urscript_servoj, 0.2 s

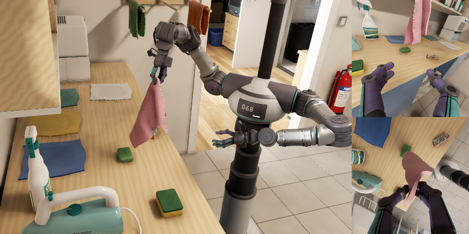R joints 159 29 26 66 -43 -96 -159, 354 -294 324, 13 -12 -98, -96 23 -15, 1, tips 0 -6 96, 8 7 97, -8 6 96. L joints 98 36 72 117 53 -2 -49, 319 -63 154, 16 -96 -24, -98 -18 8, 50, tips 0 31 96, 8 -30 97, -8 -30 97. Torso joints 332. Camera 1260 206 740, -80 -37 -47, -45 89 6
servoj([2.7672, 0.5031, 0.4478, 1.1486, -0.7564, -1.6741, -2.7665]) # right
rq_move(251) # right
set_thumb([0.000, -0.006, 0.096]) # right
set_index([0.008, 0.007, 0.097]) # right
set_middle([-0.008, 0.006, 0.096]) # right
servoj([1.7036, 0.6332, 1.2489, 2.0353, 0.9220, -0.0320, -0.8614]) # left
rq_move(102) # left
set_thumb([0.000, 0.031, 0.096]) # left
set_index([0.008, -0.030, 0.097]) # left
set_middle([-0.008, -0.030, 0.097]) # left
set_torso([0.332])

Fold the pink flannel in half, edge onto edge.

servoj([2.8108, 0.4324, 0.4580, 1.2748, -0.7561, -1.5765, -2.6100]) # right
rq_move(255) # right
set_thumb([0.000, -0.004, 0.095]) # right
set_index([0.008, 0.005, 0.096]) # right
set_middle([-0.008, 0.005, 0.096]) # right
servoj([1.6734, 0.5696, 1.2390, 1.9460, 0.8709, -0.1549, -0.8968]) # left
rq_move(101) # left
set_thumb([0.000, 0.032, 0.096]) # left
set_index([0.008, -0.031, 0.097]) # left
set_middle([-0.008, -0.031, 0.097]) # left
